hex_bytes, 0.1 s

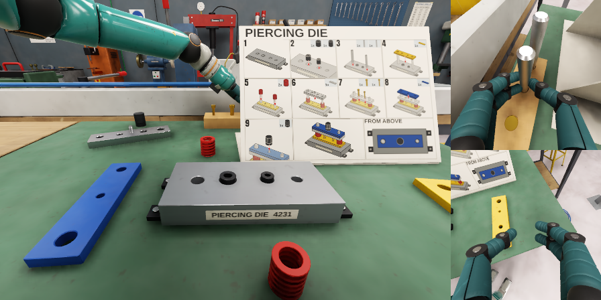R 412 74 65, 19 72 67, 96 1 -28, 30, tips 0 -24 146, 12 23 147, -12 23 146. L 77 127 604, 73 65 21, 27 0 -96, 8, tips 0 12 145, 12 -14 146, -12 -13 146. Base. Head 46 26. Camera 1051, 0 44 90, 100 0 0

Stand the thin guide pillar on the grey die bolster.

800800800800800800C2C80080080080080080080080080087880578D7EC7FA80BFFF800800800800800800800800800800800800800800
